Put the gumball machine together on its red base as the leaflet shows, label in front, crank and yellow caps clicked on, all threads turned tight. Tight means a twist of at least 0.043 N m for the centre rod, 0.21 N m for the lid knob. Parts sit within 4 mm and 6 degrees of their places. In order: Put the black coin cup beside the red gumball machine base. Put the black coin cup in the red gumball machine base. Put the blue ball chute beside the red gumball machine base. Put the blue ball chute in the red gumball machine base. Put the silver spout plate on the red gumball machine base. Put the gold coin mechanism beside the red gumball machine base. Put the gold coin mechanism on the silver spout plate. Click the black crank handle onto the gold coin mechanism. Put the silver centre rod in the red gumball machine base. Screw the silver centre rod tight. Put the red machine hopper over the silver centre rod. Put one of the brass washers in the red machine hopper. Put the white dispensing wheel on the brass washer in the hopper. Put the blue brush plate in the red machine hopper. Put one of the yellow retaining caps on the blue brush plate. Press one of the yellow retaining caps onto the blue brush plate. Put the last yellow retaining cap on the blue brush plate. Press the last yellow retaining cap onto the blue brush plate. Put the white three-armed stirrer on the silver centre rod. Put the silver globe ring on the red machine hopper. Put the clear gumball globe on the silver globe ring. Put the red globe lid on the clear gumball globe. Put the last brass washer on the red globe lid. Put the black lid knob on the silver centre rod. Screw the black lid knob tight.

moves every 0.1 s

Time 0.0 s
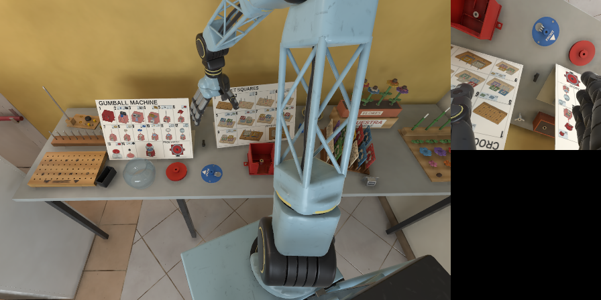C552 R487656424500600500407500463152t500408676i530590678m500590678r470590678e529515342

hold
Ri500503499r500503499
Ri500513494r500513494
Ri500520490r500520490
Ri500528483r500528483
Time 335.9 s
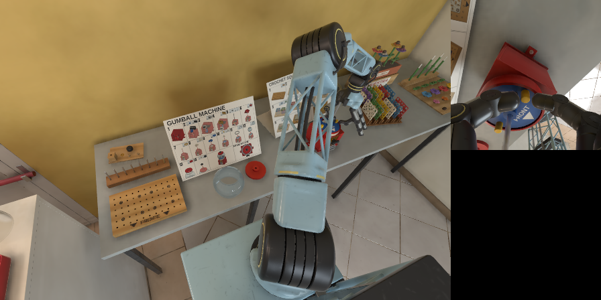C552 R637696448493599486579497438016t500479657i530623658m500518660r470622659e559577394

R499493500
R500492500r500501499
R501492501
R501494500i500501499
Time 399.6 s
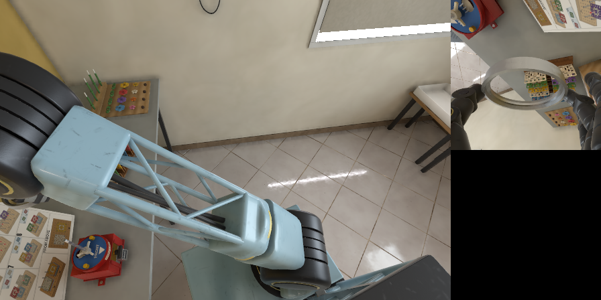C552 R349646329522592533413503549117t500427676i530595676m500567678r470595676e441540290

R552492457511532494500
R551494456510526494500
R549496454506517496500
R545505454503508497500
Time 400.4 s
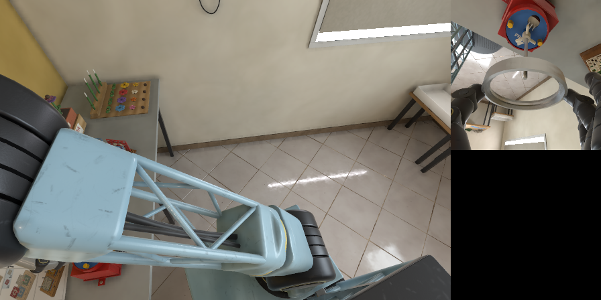C552 R382656298541585534437499578117t500427676i530595676m500567678r470595676e449532273

R500553499
R501551500
R501549500
R501544500
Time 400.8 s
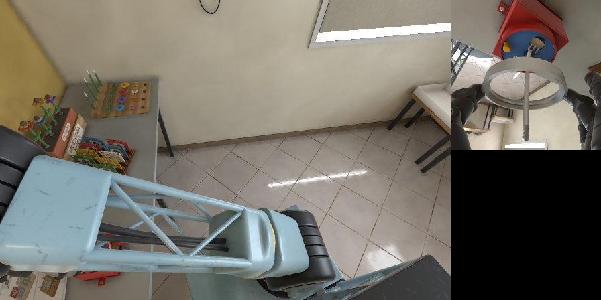C552 R382678298542585533438500578117t500427676i530595676m500567678r470595676e439542272

R500537500500500501500
R500525500
R500511500
hold
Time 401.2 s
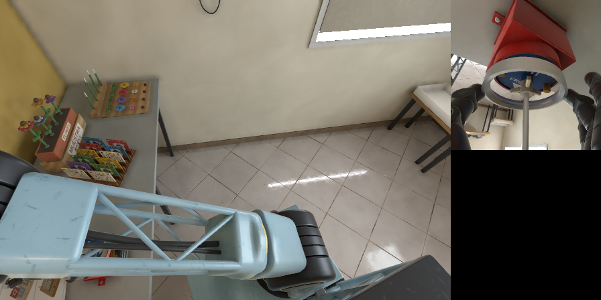C552 R382689298542585534438499578117t500427676i530595676m500567678r470595676e435548271

hold
hold
R498506500499500501500
R497512501499500502500
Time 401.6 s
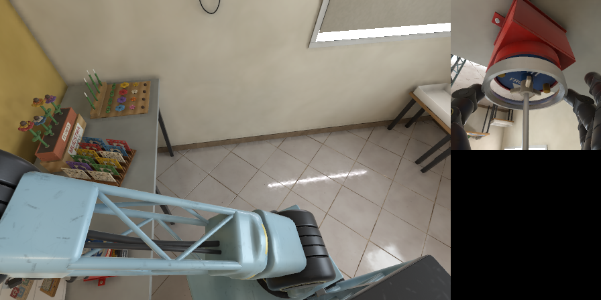C552 R382690297541585533438499578117t500427676i530595676m500567678r470595676e434548271

R498513501
R500510500
R500505500
hold
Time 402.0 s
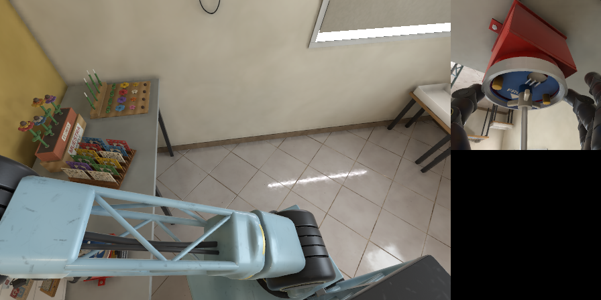C552 R381694298540586533438499578117t500427676i530595676m500567678r470595676e433550271

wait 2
R501499500t500506501m500491501
Rt500502500m500497500
Rt500499500m500501500
R500498500
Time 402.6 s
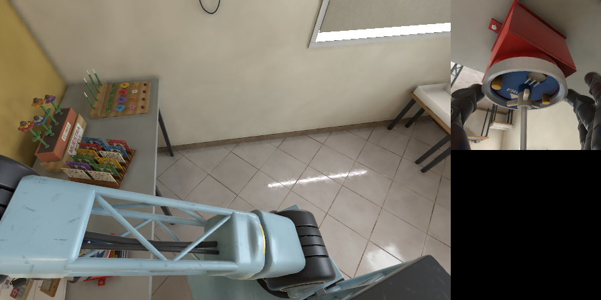C552 R381694298540586533438499578119t500426676i530595676m500568678r470595676e433550271

R500495500t500499500
R500490500t500499500m500501500
R501483500t500497501m500502500
R499477499i500505498m500503500r500505497
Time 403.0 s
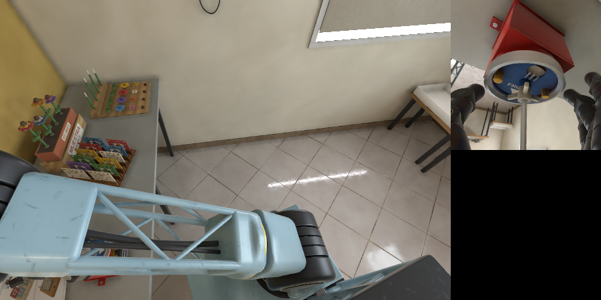C552 R381690298539586533438499578122t500424676i530595676m500570678r470595676e435547271

R493473494t500496500i500517491m500506500r500516491
R487472489i500520489m500506500r500520488
R483474485i500519488r500519488
R483479485i500514489r500512492
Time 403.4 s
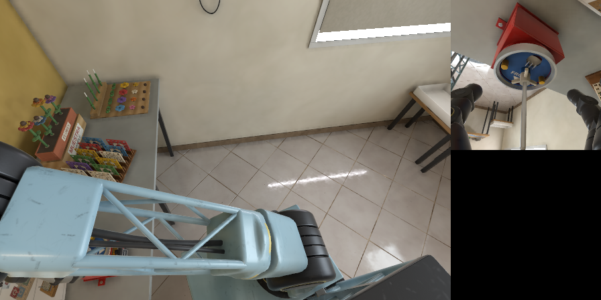C552 R376679294539586533438499578132t500421676i530614666m500576678r470614665e437544271

R489488490t500501500i500510492r500509494
Rt500501500r500507495
hold
Ri500501499
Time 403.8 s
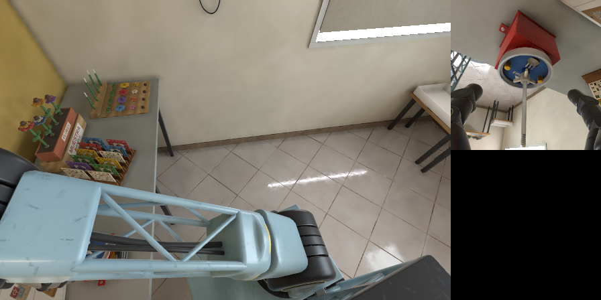C552 R374676291540586533438499578132t500421676i530624657m500576678r470624658e437545270

R500500500r500501499
Rr500502498
R507495502
R519487504
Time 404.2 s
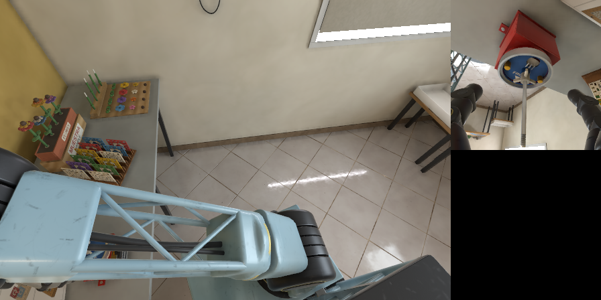C552 R374676291540586533438499578132t500421676i530625657m500576678r470623659e438544270

R534479507
R547476510r500503497
R555476510
R560477509
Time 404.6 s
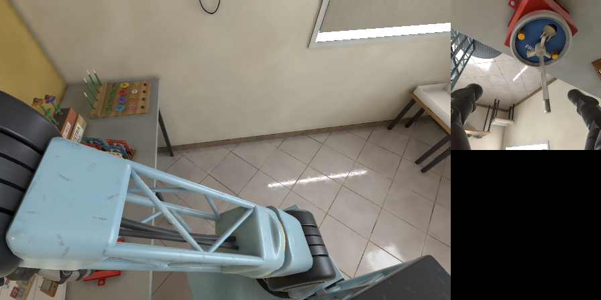C552 R391667295539586533438499578132t500421676i530625657m500576678r470623659e451530272

R562484502
R561496493
R553511483
R539523477
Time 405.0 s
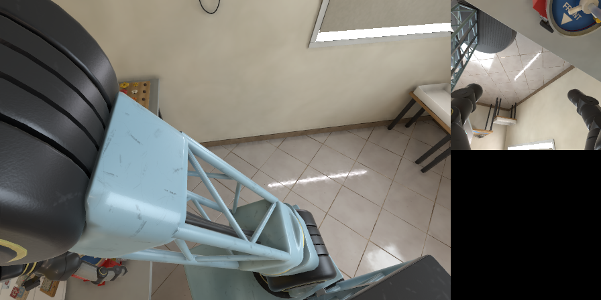C552 R415665292539586533438498578132t500421676i530625657m500576678r470622659e466519271

R525529477
R514528481
R507520487
R503509493500500500500
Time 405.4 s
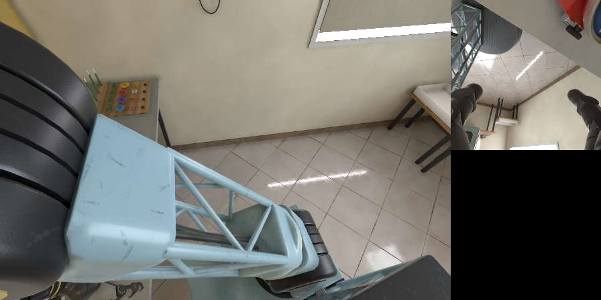C552 R423675285540586533438499578132t500421676i530625657m500576678r470622659e463522267

hold
hold
hold
B498500499
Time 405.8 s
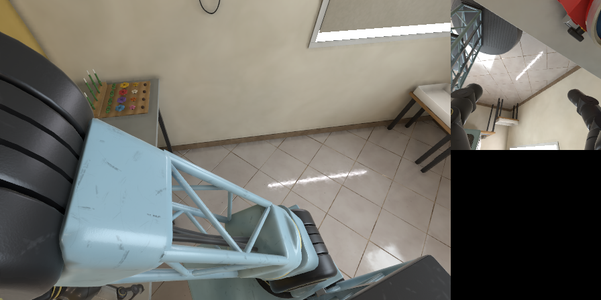C552 R423676284539586533438498578132t500421676i530625657m500576678r470622659e462522267

B492500495
B484500490
B474500484
B465501478
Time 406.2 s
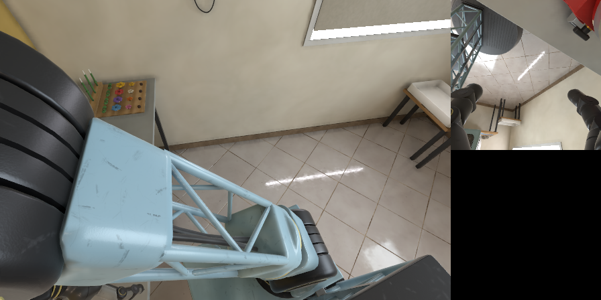C552 R423676284540586533438499578132t500421676i530625657m500576678r470622659e463522267

R501500500 B457501472
B450501469
B444502465
B438502460
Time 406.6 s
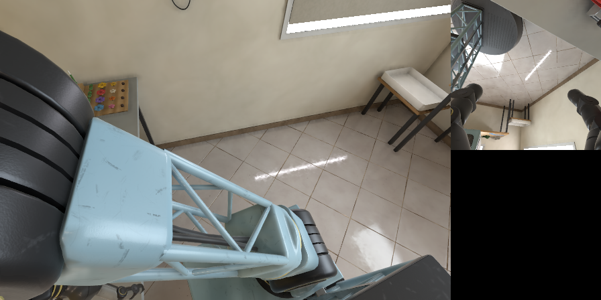C552 R423676284540586533438499578132t500421676i530625657m500576678r470622659e462522267

B433503458
R500500500 B429503456
B426503455
B425503455
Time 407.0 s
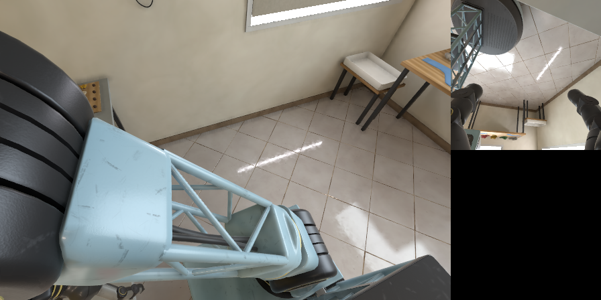C552 R423676284539586533438499578132t500421676i530625657m500576678r470622659e462522267

B426503454
B427503454
B429503456
B432503458
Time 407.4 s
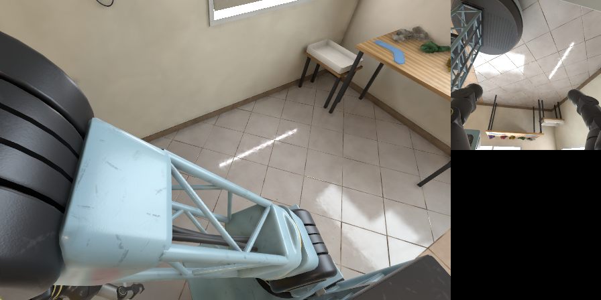C552 R423676284539586533438499578132t500421676i530625657m500576678r470622659e462522267

B436503461
B442502465
B449502469
B456501473
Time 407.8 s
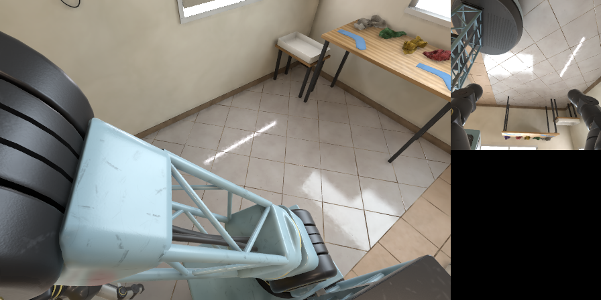C552 R423676284539586533438498578132t500421676i530625657m500576678r470622659e462522267

B464501478
B472501484
R500500500 B481501489
B491501495
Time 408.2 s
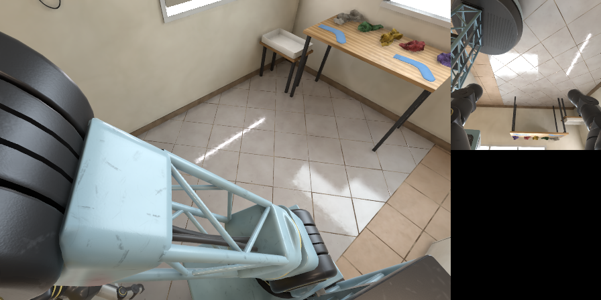C552 R423676284539586533438498578132t500421676i530625657m500576678r470622659e462522267

B498501501
B500501506
B500501514
B500500522
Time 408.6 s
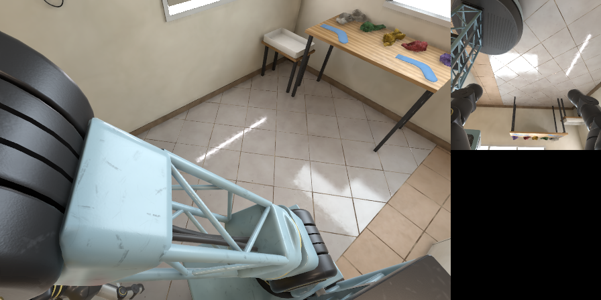C552 R423676284540586533438499578132t500421676i530625657m500576678r470622659e462522267

R500499499 B501500530
B501500536
R500500499 B500500543
B500500550
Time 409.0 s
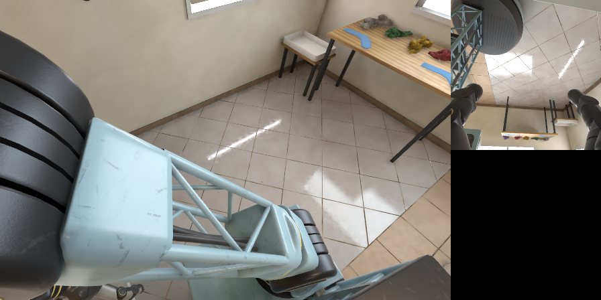C552 R423676284540586533438499578132t500421676i530625657m500576678r470622659e462522267

B500500557
B500500562
B500500566
B500500571
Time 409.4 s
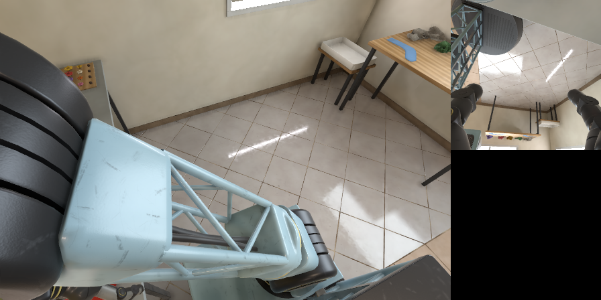C552 R423676284540586533438499578132t500421676i530625657m500576678r470622659e462522267

B500500575
B500501578
R501499499 B500501580
B499501582
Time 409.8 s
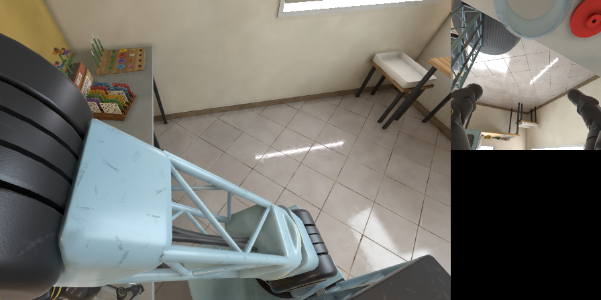C552 R423676284540586533438499578132t500421676i530625657m500576678r470622659e462522267

B499501583
R500500500 B500501584
B500501584
B500501583
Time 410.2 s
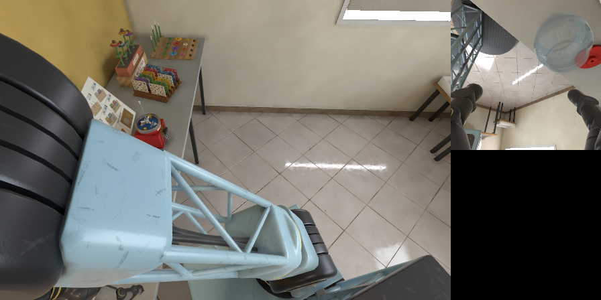C552 R423676284540586533438499578132t500421676i530625657m500576678r470622659e462522267

B499501581
B499501579
B499501576
B500501573
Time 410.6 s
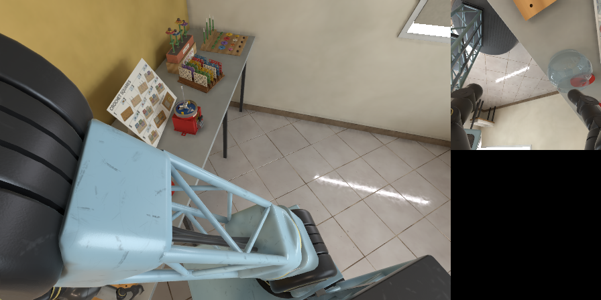C552 R423676284540586533438499578132t500421676i530625657m500576678r470622659e462522267

B500501568
B499501563
B499501558
B499501553
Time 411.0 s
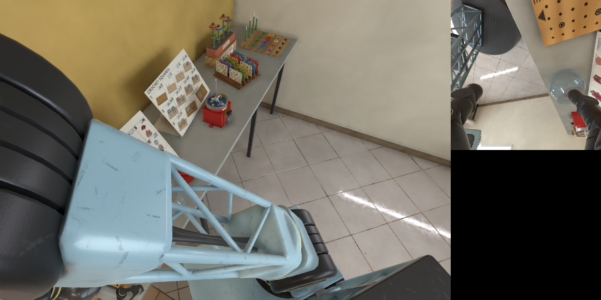C552 R423676284540586533438498578132t500421676i530625657m500576678r470622659e462522267

B500501546
B499501539
R501500501 B499501533
B499501526
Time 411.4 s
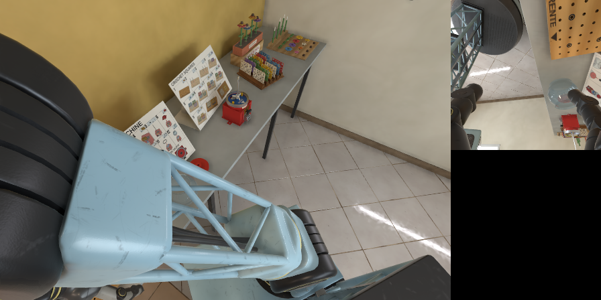C552 R423676284540586533438498578132t500421676i530625657m500576678r470622659e462522267

B500501519
R500500502 B500501510
hold
hold
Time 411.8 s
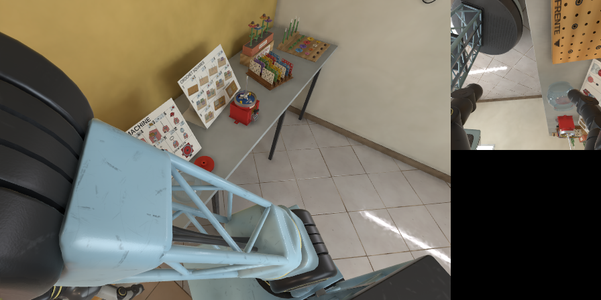C552 R423676284539586533438498578132t500421676i530625657m500576678r470622659e462522267

hold
hold
R502503515t500497500m500503500 B500500500
R503506531t500494500m500507500
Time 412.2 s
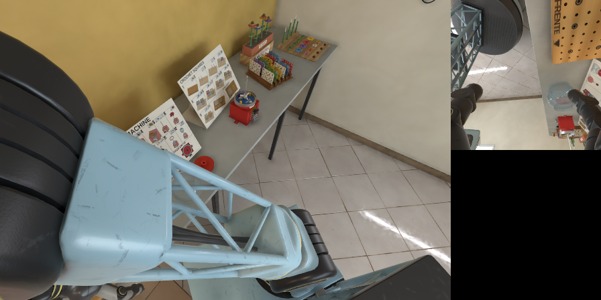C552 R423676286539586533438498578133t500421676i530625657m500577678r470622659e462522268

R505508547t500491500m500509500
R506509554t500493501m500510500
R508509560500502501500t500495501
R509509563500505503500t500495500
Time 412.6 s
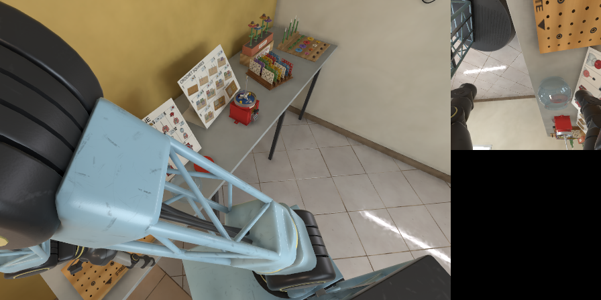C552 R426680307540586532438499579152t500411677i530625657m500589678r470622659e460523276

R512508565498514508500
R515507564497521512500
R518506564496526513500e508496529
R522505563496528512500e502500519
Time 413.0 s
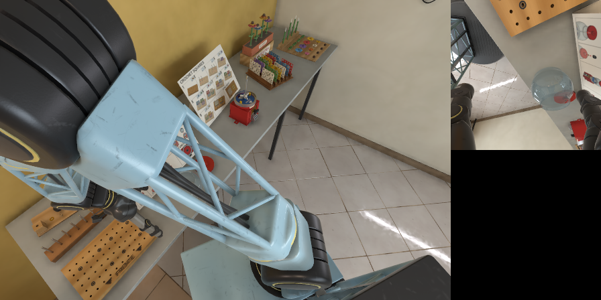C552 R431684333535592519462496592152t500408676i530625657m500590678r470622659e461522290

R525506560495528511500e496504518
R528508559495526509500e492508524
R529511554497519506500e492511530
R527514546498510503500e494511533
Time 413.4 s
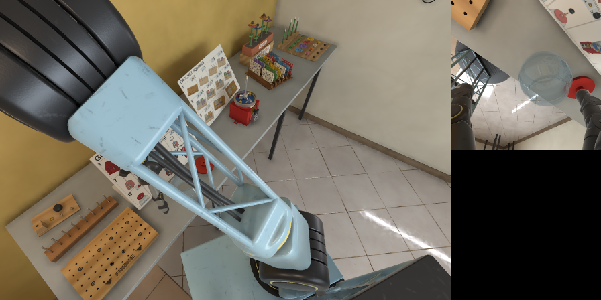C552 R442687357527596501497500600152t500408676i530625657m500590678r470622659e459525300

R524515536500504501500
R520514528
R511508515
R504503505
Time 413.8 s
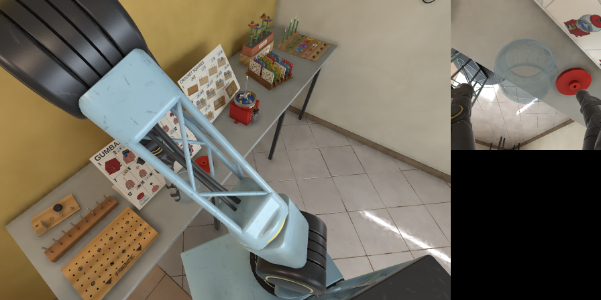C552 R451692369526596499501500600152t500408676i530625657m500590678r470622659e457529310

hold
hold
R502512498
R504524497
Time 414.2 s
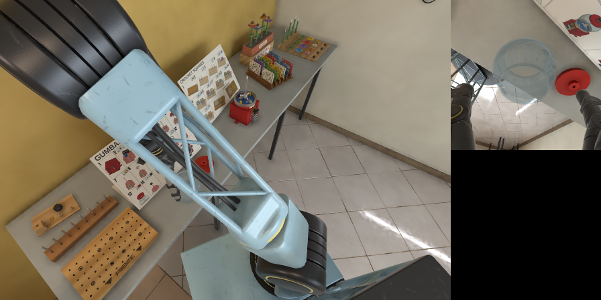C552 R451694369526597500501500600152t500408676i530625657m500590678r470622659e456530311

R505531498
R504530499
R505529499500500501500
R504527499
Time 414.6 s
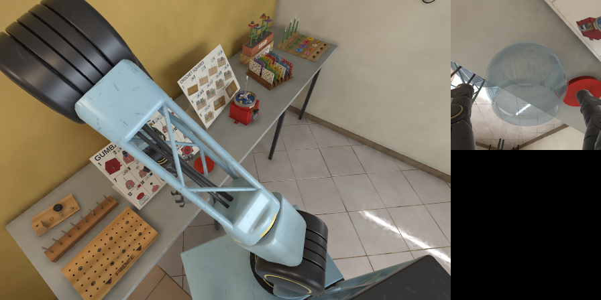C552 R453707368526596500501500600152t500408676i530625657m500590678r470622659e450537316

R503521500
R502515500
R501508500
hold
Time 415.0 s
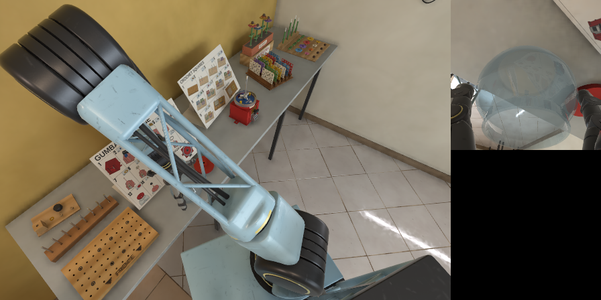C552 R454714368526597500501500600152t500408676i530625657m500590678r470622659e447542320

hold
hold
Rt500503500m500496500r500502498
Rt500505500m500495500
Rm500495500
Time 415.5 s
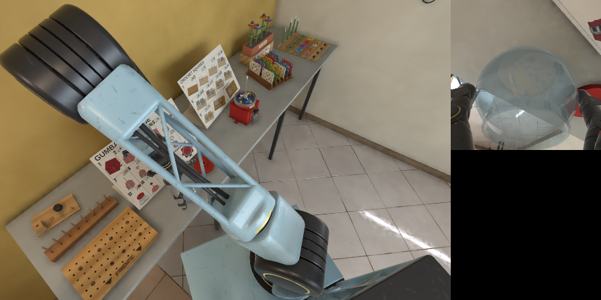C552 R453714368526597500501500600150t500412676i530625657m500585678r470621660e447542320

Rt500504500m500495500r500503497
Rt500504500m500495500
Rm500496500
Rt500503500m500501500
Rt500503499
Rt500503499m500501500
Rt500500499
